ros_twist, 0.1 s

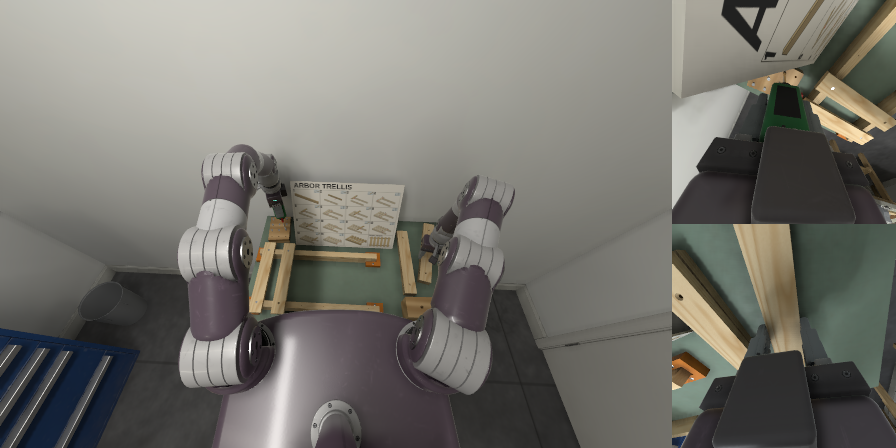R 442 -378 35, 0 -1 -100, -27 -96 1, 44. L 571 222 187, 0 1 -100, -95 -30 0, 46. Base. Camera 14 -1 905, 56 0 -83, 0 -100 0

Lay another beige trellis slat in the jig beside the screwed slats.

right_twist: {linear: {x: 0.008, y: -0.002, z: 0.000}, angular: {x: 0.05, y: -0.01, z: -0.01}}
right_gripper: {position: 0.034}
left_twist: {linear: {x: 0.000, y: 0.000, z: 0.000}, angular: {x: 0.00, y: 0.00, z: 0.00}}
left_gripper: {position: 0.036}
cmd_vel: {linear: {x: 0.000, y: 0.000}, angular: {z: 0.00}}
